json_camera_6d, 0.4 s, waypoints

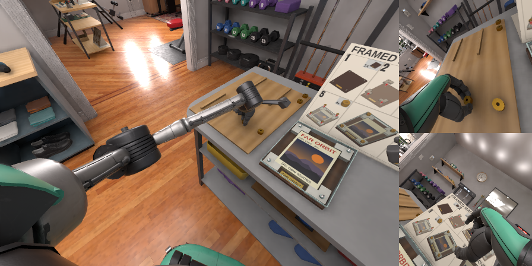R 471 -21 371, 37 5 93, 26 -97 -6, 39, tips 15 10 124, 15 84 125, 6 44 74, -10 40 66, -21 39 60. L 185 -50 661, 4 66 75, -22 74 -64, 14, tips 16 -33 123, 24 -62 125, 6 -62 125, -10 -40 62, -21 -40 56. Base. Head 19 42. Camera 1297, -4 -66 -75
{"right": {"position": [0.471, -0.021, 0.371], "rotation": [-0.891, -0.258, 0.373, 0.256, -0.965, -0.056], "gripper": 0.039, "thumb": [0.015, 0.010, 0.124], "index": [0.015, 0.084, 0.125], "middle": [0.006, 0.044, 0.074], "ring": [-0.010, 0.040, 0.066], "little": [-0.021, 0.039, 0.060]}, "left": {"position": [0.185, -0.050, 0.661], "rotation": [0.975, 0.135, -0.177, -0.218, 0.738, -0.638], "gripper": 0.014, "thumb": [0.016, -0.033, 0.123], "index": [0.024, -0.062, 0.125], "middle": [0.006, -0.062, 0.125], "ring": [-0.010, -0.040, 0.062], "little": [-0.021, -0.040, 0.056]}, "base": [0.000, 0.000, 0.000], "head": [0.340, 0.739]}

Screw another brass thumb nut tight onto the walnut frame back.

{"right": {"position": [0.471, -0.021, 0.371], "rotation": [-0.891, -0.258, 0.373, 0.256, -0.965, -0.056], "gripper": 0.039, "thumb": [0.015, 0.009, 0.124], "index": [0.015, 0.084, 0.125], "middle": [0.006, 0.044, 0.074], "ring": [-0.010, 0.040, 0.066], "little": [-0.021, 0.039, 0.060]}, "left": {"position": [0.184, -0.077, 0.630], "rotation": [0.975, 0.135, -0.178, -0.219, 0.739, -0.638], "gripper": 0.000, "thumb": [0.016, -0.046, 0.119], "index": [0.023, -0.054, 0.122], "middle": [0.006, -0.056, 0.122], "ring": [-0.009, -0.040, 0.058], "little": [-0.021, -0.040, 0.053]}, "base": [0.000, 0.000, 0.000], "head": [0.340, 0.737]}
